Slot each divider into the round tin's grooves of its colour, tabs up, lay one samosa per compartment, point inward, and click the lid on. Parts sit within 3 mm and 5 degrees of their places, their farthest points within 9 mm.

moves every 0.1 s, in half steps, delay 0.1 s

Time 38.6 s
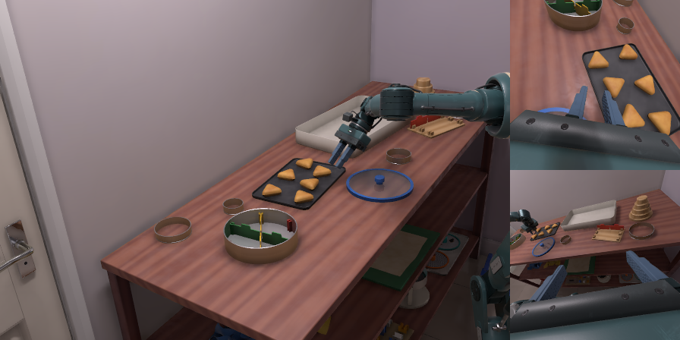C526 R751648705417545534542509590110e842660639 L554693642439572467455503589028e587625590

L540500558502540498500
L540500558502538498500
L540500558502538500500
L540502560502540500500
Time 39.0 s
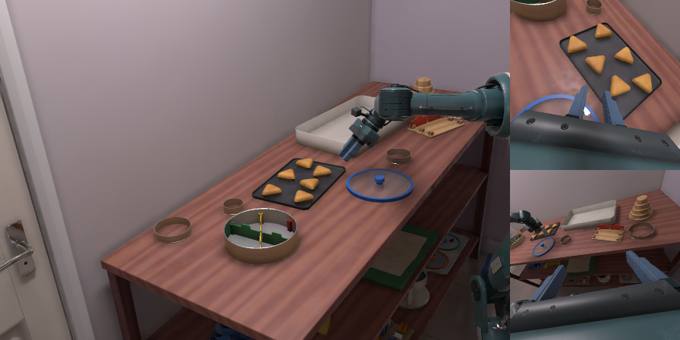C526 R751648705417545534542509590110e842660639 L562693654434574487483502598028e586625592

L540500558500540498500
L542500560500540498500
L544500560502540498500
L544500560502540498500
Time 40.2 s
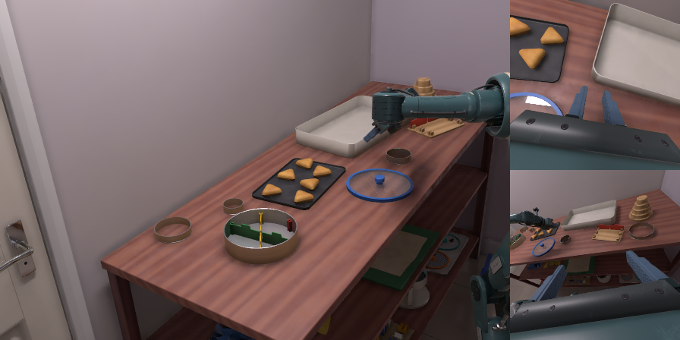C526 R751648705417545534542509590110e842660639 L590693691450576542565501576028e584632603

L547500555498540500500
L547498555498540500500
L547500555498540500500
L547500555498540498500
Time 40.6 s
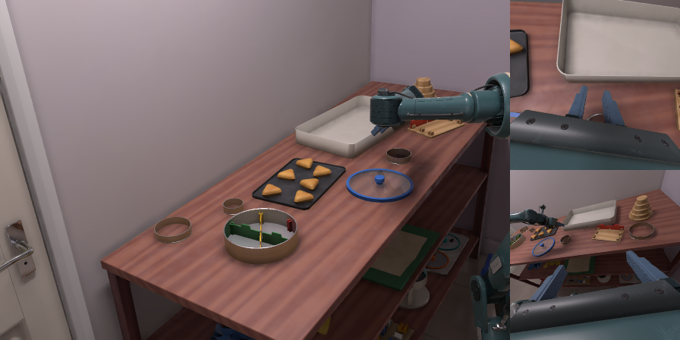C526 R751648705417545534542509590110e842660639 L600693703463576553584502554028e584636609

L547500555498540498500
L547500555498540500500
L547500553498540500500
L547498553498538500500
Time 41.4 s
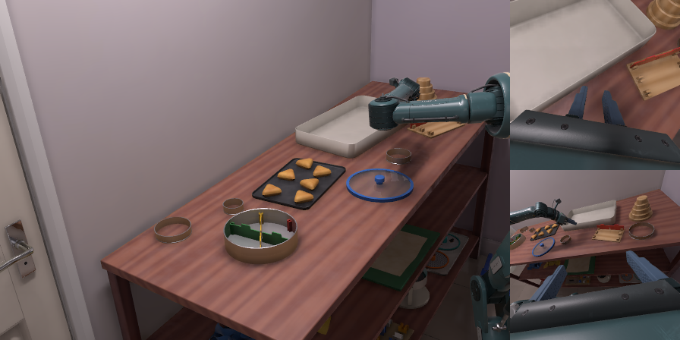C526 R751648705417545534542509590110e842660639 L620692726498578562600503499028e587644625

L549500551498540500500
L548500549498540500500
L546500549498540500500
L546500549498540500500
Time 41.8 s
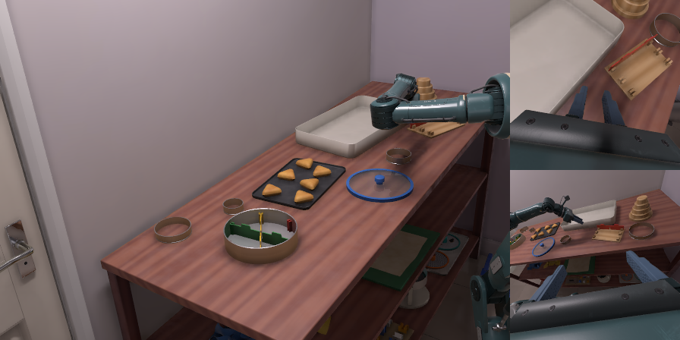C526 R751648705417545534542509590110e842660639 L631693736516579559595502470028e591648636

L546500547498540500500
L548500547498540500500
L548500547498540500500
L546500549498540500500
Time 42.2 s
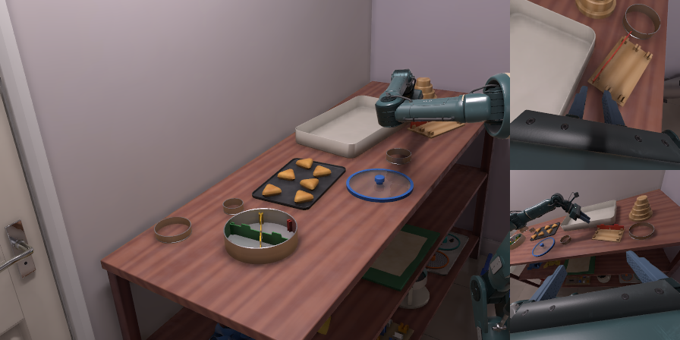C526 R751648705417545534542509590110e842660639 L640693746532580550583501444028e598652648

L546500547498540500500
L544502546498538500500
L539500538500532500500
L529500530500526500500
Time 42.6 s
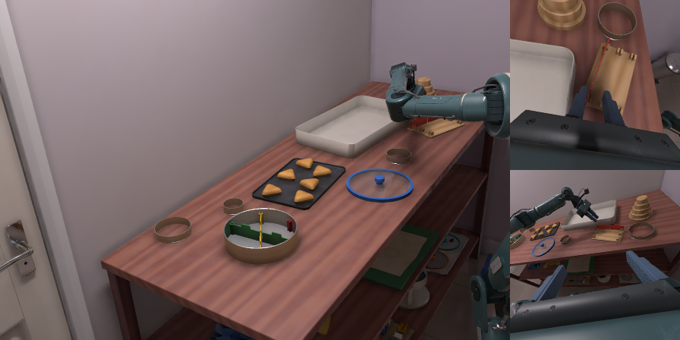C526 R751648705417545534542509590110e842660640 L650693757546581537564500423028e610653663

L515500516500514502500
hold
hold
hold
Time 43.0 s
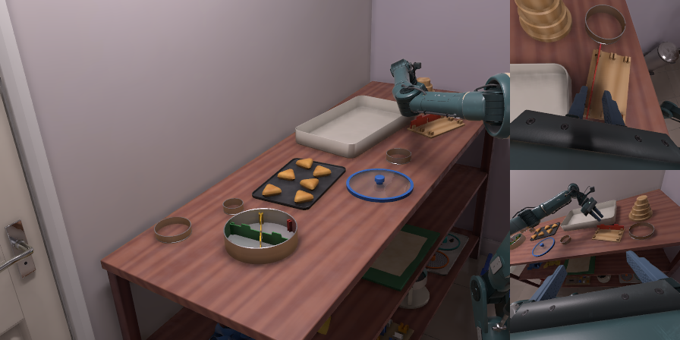C526 R751648705417545534542509590110e842660639 L654692761549581532554500416028e618652669

hold
L500516502500500500495
L501532504
L503542504500500500495
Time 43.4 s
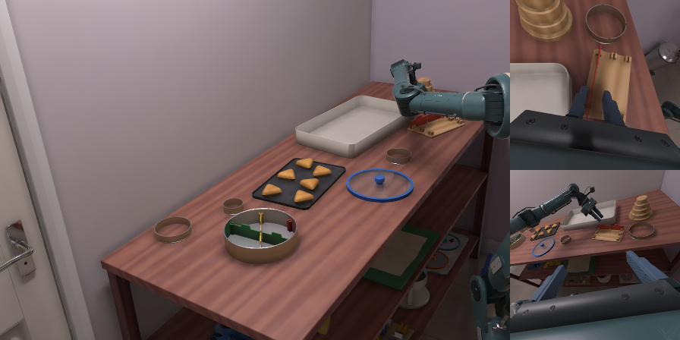C526 R751648705417545534542509590110e842660639 L654693761549581532554501416025e618653669

L503540504500498500495
L502538502500498500496
L500536502
L500532502
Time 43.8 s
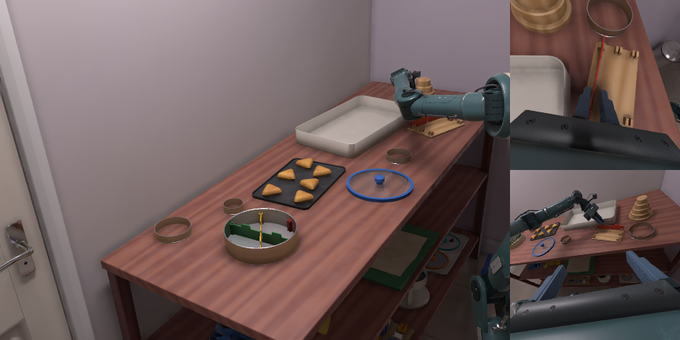C526 R751648705417545534542509590110e842660639 L655702761549581532554500416016e619656669

L502528500
L502516500
hold
hold
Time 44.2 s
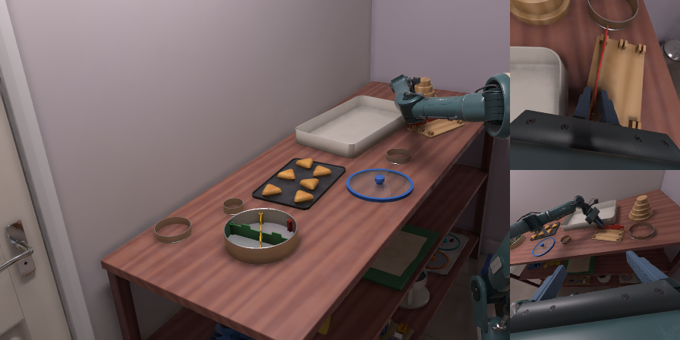C526 R751648705417545534542509590110e842660639 L655707762549581532555500416016e621659669

L500500500500500500495
hold
hold
L500500500500500500497
hold
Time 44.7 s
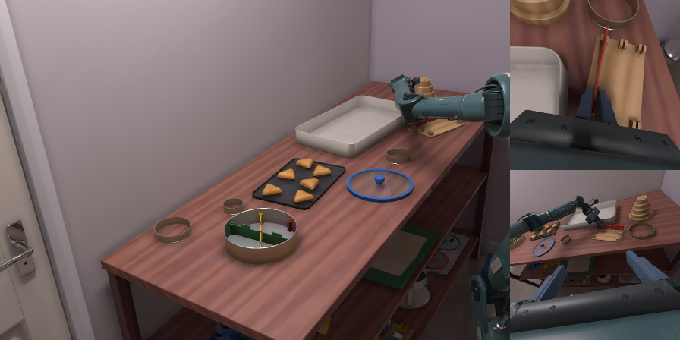C526 R751648705417545534542509590110e842660639 L655708762549581532555500416011e621659669

L500500500500500500497
hold
hold
hold
L500500500500500500497
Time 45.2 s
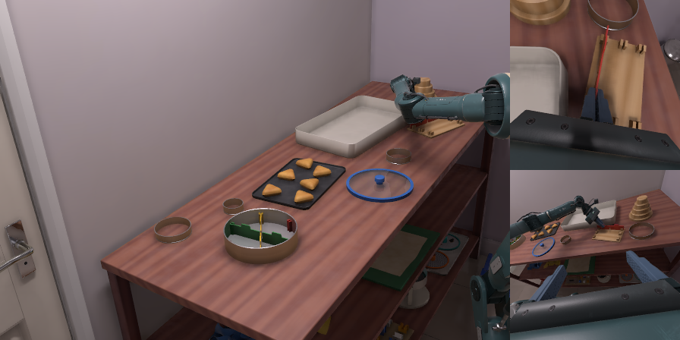C526 R751648705417545534542509590110e842660639 L655708762549581532555500416002e621659669

hold
hold
L500484500500500500504
L500464500
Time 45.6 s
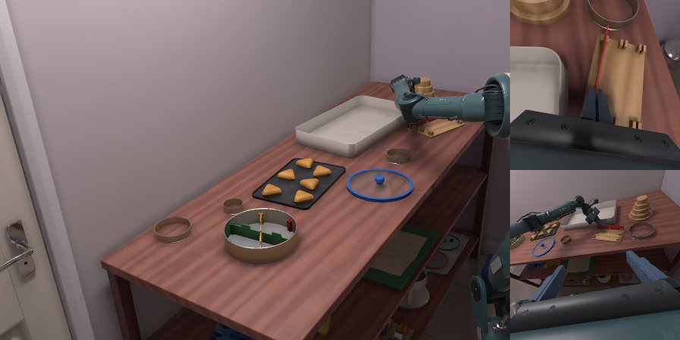C526 R751648705417545534542509590110e842660639 L655708762549581532555500416002e621659669

L500438500
L497422496
L481418483500490500500
L462430464500480498500
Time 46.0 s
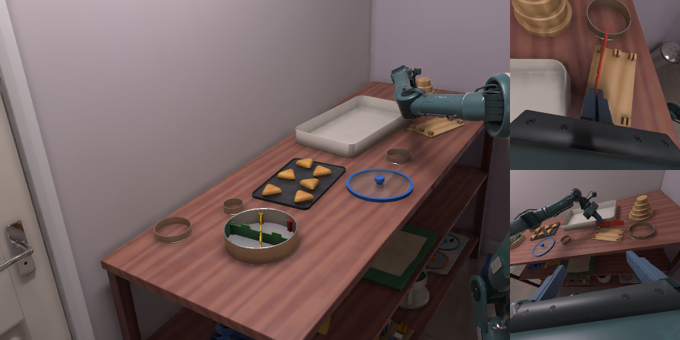C526 R751648705417545534542509590110e842660639 L655696761549581532555501416002e618654669

L442458445500470498500
L432484432500464498500
L427500427500462500500
L429500426500462500500
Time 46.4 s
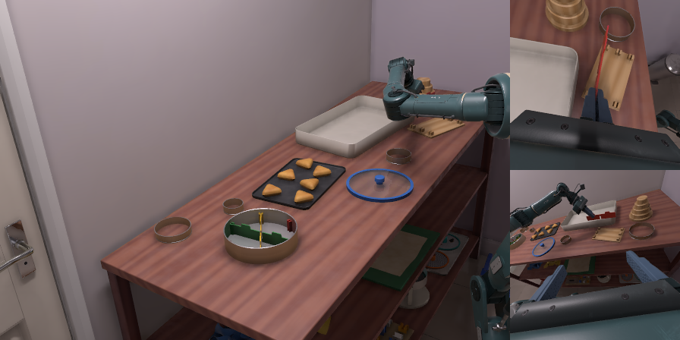C526 R751648705417545534542509590110e842660639 L644687751542581542570500429002e603651656

L429500426500462500500
L429500426500462498500
L427500427500462498500
L427500427500462500500
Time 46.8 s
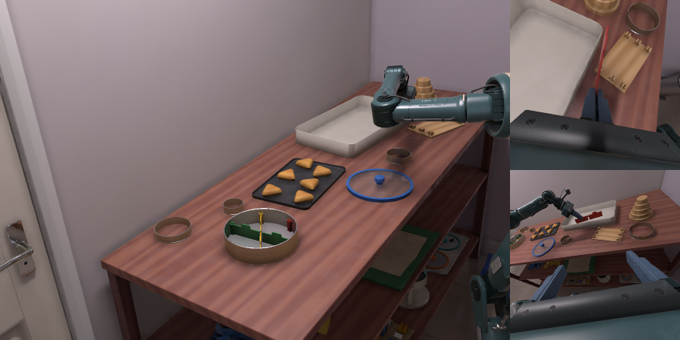C526 R751648705417545534542509590110e842660639 L629687735528581552587500452002e590647635

L427500425500462500500
L427500425500462500500
L427500425498462500500
L427500425498460500500
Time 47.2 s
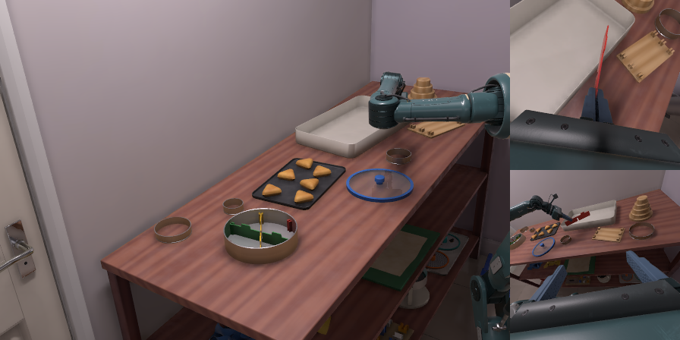C526 R751648705417545534542509590110e842660639 L613687720513580558597500478002e585639616

L427502425500462498500
L425502423500462498500e507462420
L425500423500462500500
L429500422500460500500
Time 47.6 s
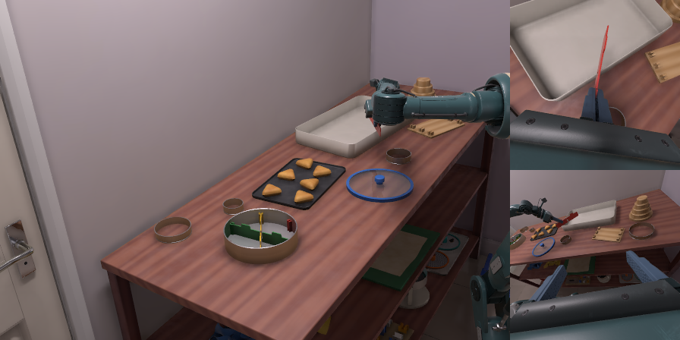C526 R751648705417545534542509590110e842660640 L598687704497581559600500506002e585630598

L428502420500460500500
L429500422500462500500
L424500421500462500500
L427500423498462500500
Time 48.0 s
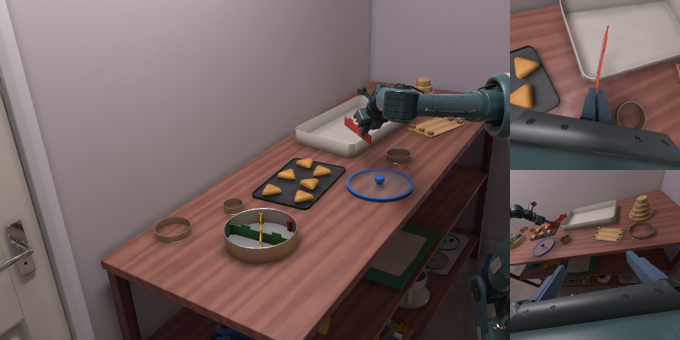C526 R751648705417545534542509590110e842660640 L582687687480581556594499534002e589623584

L426500421498462500500e523484454
L428500420500462500500e523490456
L428500418500460500500
L428500418500460500500
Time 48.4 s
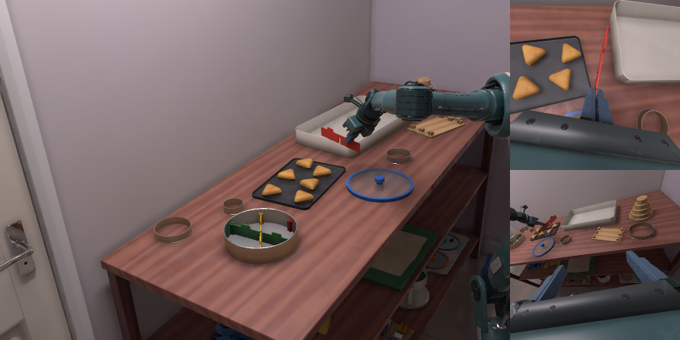C526 R751648705417545534542509590110e842660639 L567687671466581548581500559002e594619574

L428500418500462500500
L428500418500462500500
L430500418500460500500
L430500416498460500500
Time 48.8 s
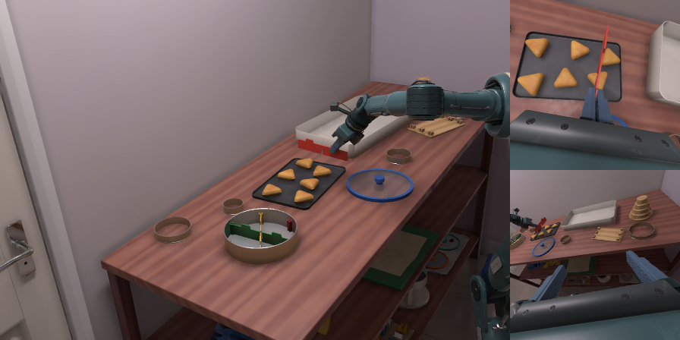C526 R751648705417545534542509590110e842660639 L552687654454581537561499579002e599616567

L432500416498462500500
L436500415500462500500
L437500413500462502500e510504484
L439500413500462502500
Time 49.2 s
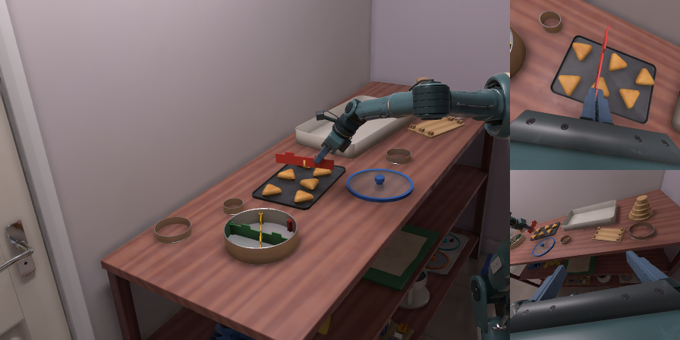C526 R751648705417545534542509590110e842660639 L537687636446581522536500593002e601615563

L439500411500460500500
L441498408500460500500
L445500408500462500500
L446500407500462500500
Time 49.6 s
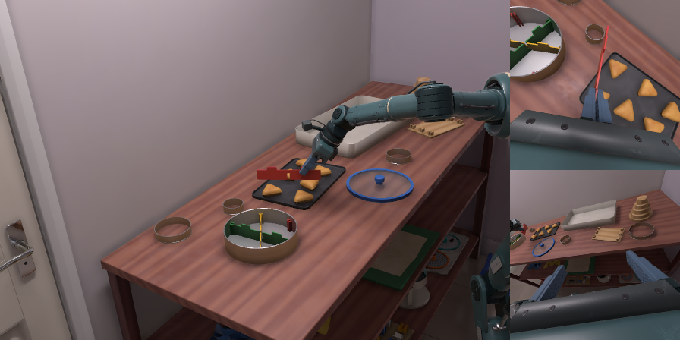C526 R751648705417545534542509590110e842660639 L524687618442581505509499600002e602615562

L448500407500462500500
L448500405498460500500e493512505
L450500405498460500500e487516510
L451502409500462500500e484518515
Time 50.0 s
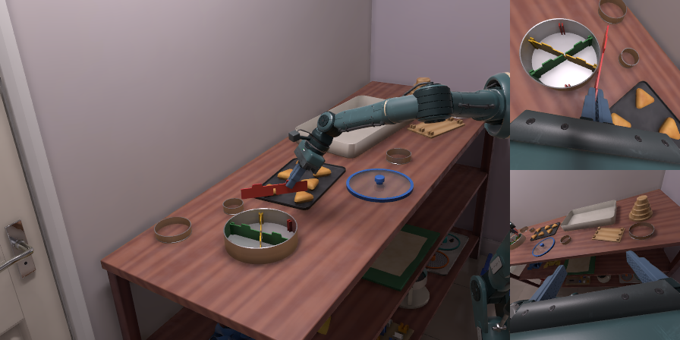C526 R751648705417545534542509590110e842660639 L513687598443581489480500598002e602616562

L454508414500464500500e481520519
L460518426500468500500e479526522
L474532452498480500500
L488538478498490500500
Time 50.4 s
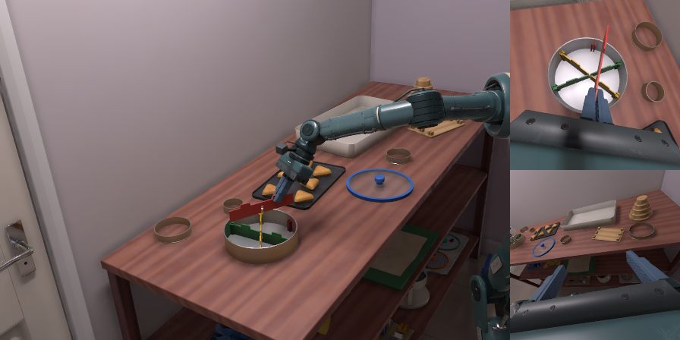C526 R751648705417545534542509590110e842660639 L503689580448581474455500589002e598621566

L497526494
hold
hold
hold
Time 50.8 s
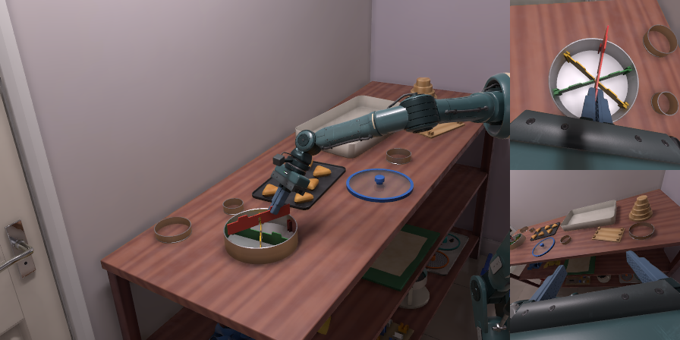C526 R751648705417545534542509590110e842660639 L501694577449581471451500587002e596624568

L500508502502500500500
L501516504
L501520504
L500518502
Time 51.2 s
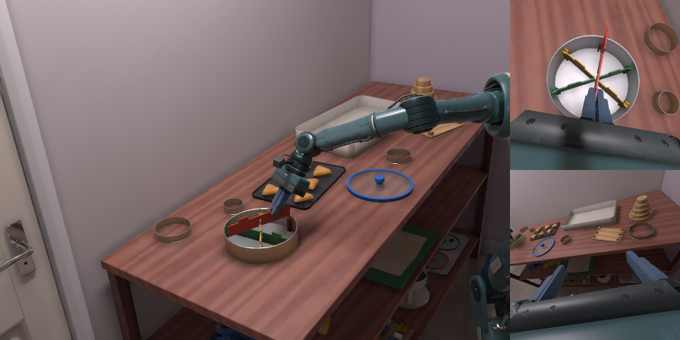C526 R751648705417545534542509590110e842660639 L501697577449581472451500587002e595625568

L500518500
L500520500
L500522500
L500526500
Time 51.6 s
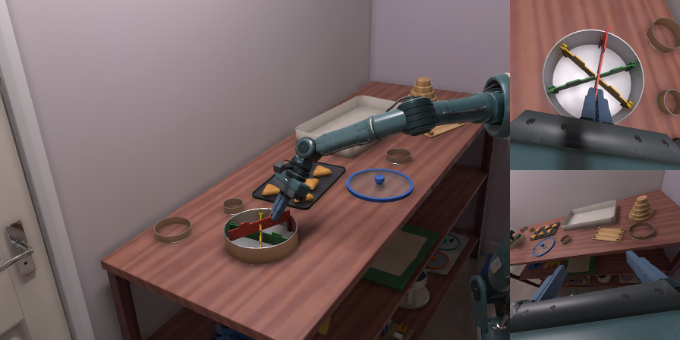C526 R751648705417545534542509590110e842660639 L501700577449581472451500587002e595626569

L498530502
L500530502
L500528502
L498524502
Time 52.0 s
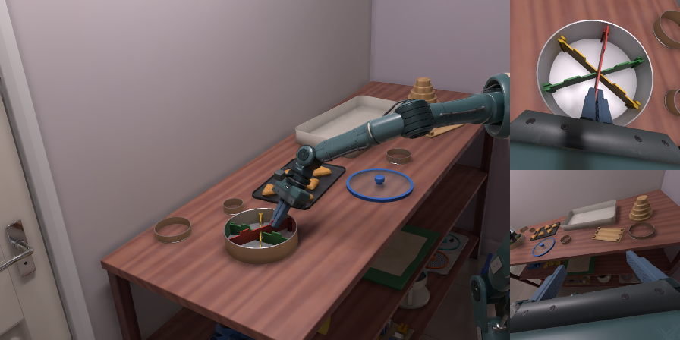C526 R751648705417545534542509590110e842660639 L502707577449581472451500587002e594628571

L500516502
hold
L500502502
hold
L500502502500500500518
hold
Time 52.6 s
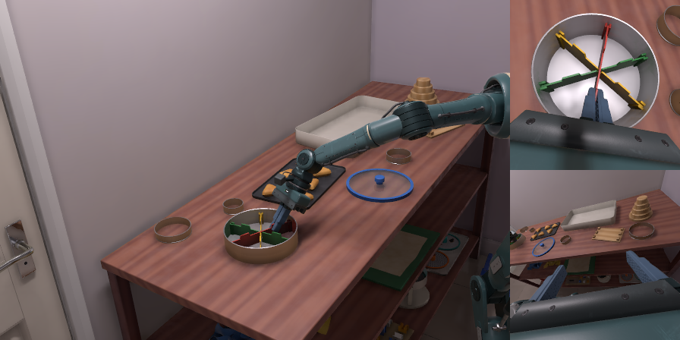C526 R751648705417545534542509590110e842660639 L502709577449581472451500587002e593630572

hold
hold
L500496498
L502482500e506496489
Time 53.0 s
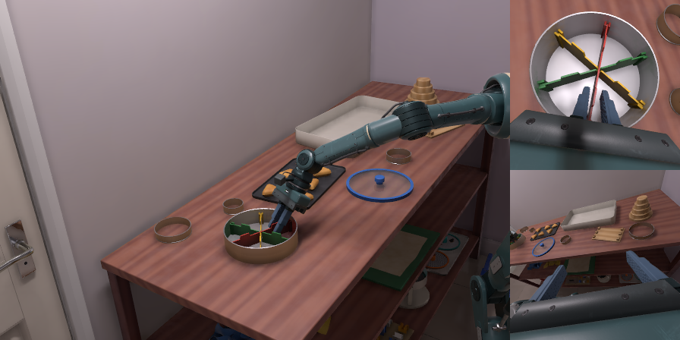C526 R751648705417545534542509590110e842660639 L502709577449581472451500587020e593630572

L505466503
L506448501
L504438501
L502444500
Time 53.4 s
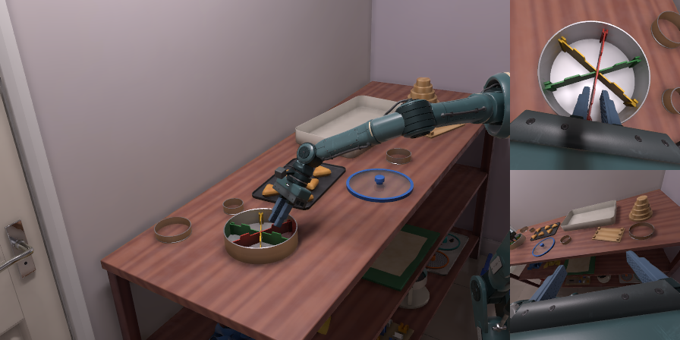C526 R751648705417545534542509590110e842660639 L502703578449581472451500587020e594627569

L500460502
L500480500
hold
hold
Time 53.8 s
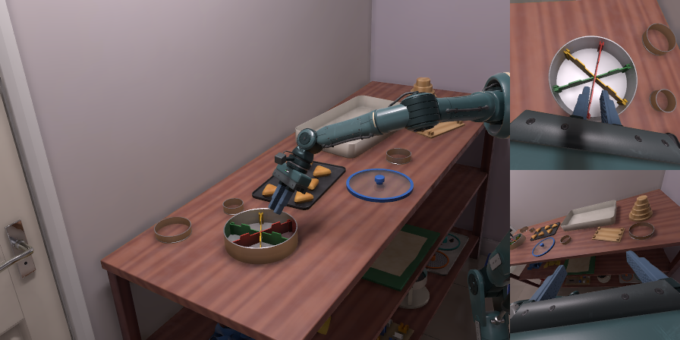C526 R751648705417545534542509590110e842660639 L503694578449581472451500587020e596623568

hold
B498503502
B495508504
B492515508
B488521511
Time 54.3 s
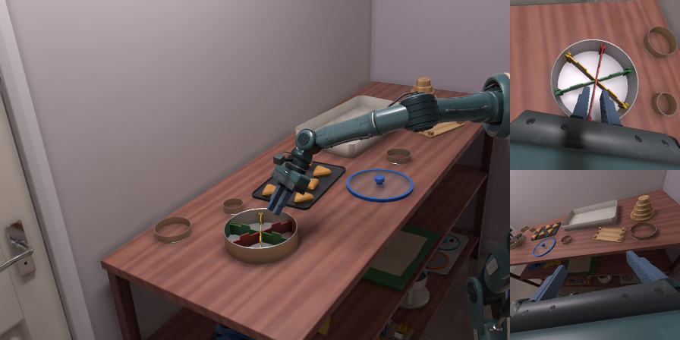C526 R749648704417545533542509590110e841660639 L501694575449581471450500587020e595623566

B485525514
B483529516
B481532518
B479535519
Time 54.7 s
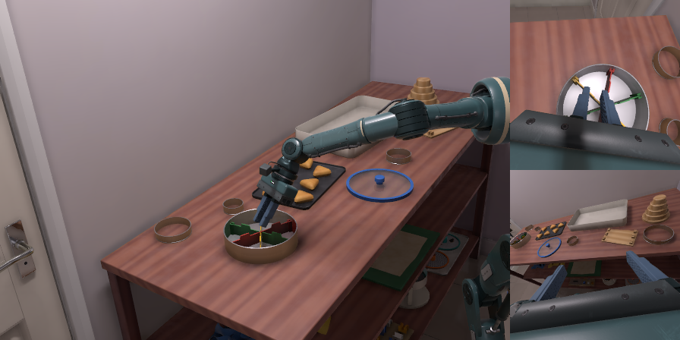C526 R733648699416545530538509592110e829660638 L491694559450581469447500585020e586623556

B478537520
B478537521
B479536520
B480534519
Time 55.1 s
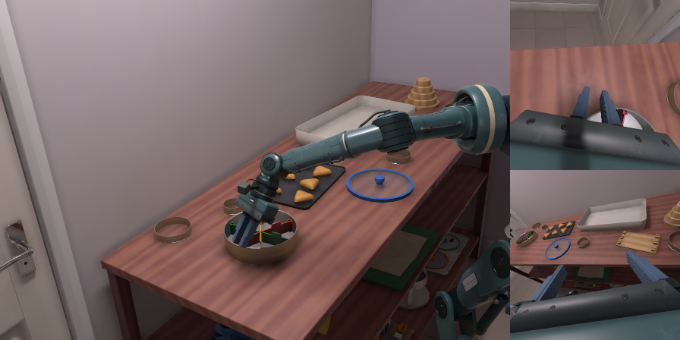C526 R711648690414545525532509594110e811660635 L478694536453581466442500581020e573623539

B481531517
B483527515
B486523513
B489519511
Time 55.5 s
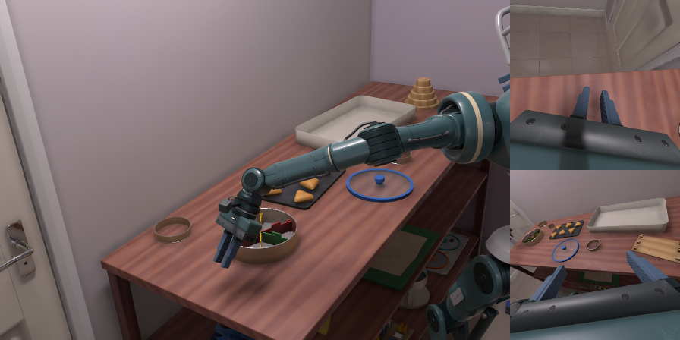C526 R693648682413545521528509596110e795660632 L468694517454581464438500578020e563623524

B493513507
B496507504
hold
hold
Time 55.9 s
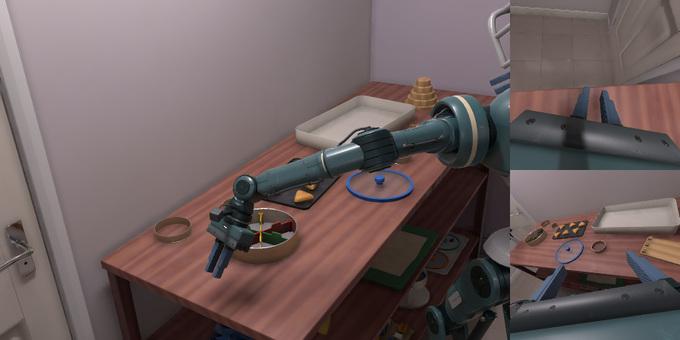C526 R687648679413545519526509596110e788660630 L464694510455581463436500577020e558623516

hold
hold
hold
L507500521502500498540
L516500546503500495540
